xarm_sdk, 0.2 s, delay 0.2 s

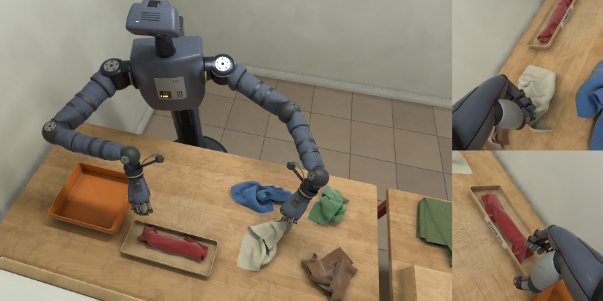R 556 -97 149, 0 0 -100, 99 15 0, 57, tips 15 11 125, 21 83 126, 4 83 125, -13 84 122, -28 86 109. L 626 444 133, 0 0 -100, -65 76 0, 0, tips 14 -37 125, 20 -51 126, 4 -49 127, -13 -47 122, -28 -49 109. Base. Camera 1003 202 1219, -53 2 -85, 5 100 -1
right.set_servo_cartesian([555.6, -97.1, 148.9, 179.9, -0.2, 98.5])
right.set_gripper_position(507)
right.move_thumb(14.8, 10.9, 124.6)
right.move_index(21.3, 83.2, 125.6)
right.move_middle(3.8, 83.1, 125.1)
right.move_ring(-12.6, 83.9, 121.6)
right.move_little(-28.0, 85.8, 109.3)
left.set_servo_cartesian([625.7, 443.9, 133.2, -180.0, 0.1, -139.8])
left.set_gripper_position(0)
left.move_thumb(14.4, -37.3, 125.1)
left.move_index(20.1, -50.9, 125.6)
left.move_middle(3.8, -49.3, 126.7)
left.move_ring(-12.6, -47.1, 121.6)
left.move_little(-27.8, -49.0, 108.9)
base.move(0.0, 0.0, 0.0)

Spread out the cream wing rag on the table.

right.set_servo_cartesian([553.8, -95.7, 157.9, 179.9, -0.1, 110.7])
right.set_gripper_position(510)
right.move_thumb(14.9, 11.2, 124.7)
right.move_index(21.3, 83.5, 125.6)
right.move_middle(3.8, 82.9, 125.2)
right.move_ring(-12.6, 84.2, 121.6)
right.move_little(-27.9, 85.3, 109.3)
left.set_servo_cartesian([647.1, 415.8, 196.1, -180.0, 0.0, -134.5])
left.move_thumb(16.5, -55.2, 118.3)
left.move_index(19.8, -41.4, 121.7)
left.move_middle(4.6, -42.3, 123.1)
base.move(0.2, 0.0, 0.0)
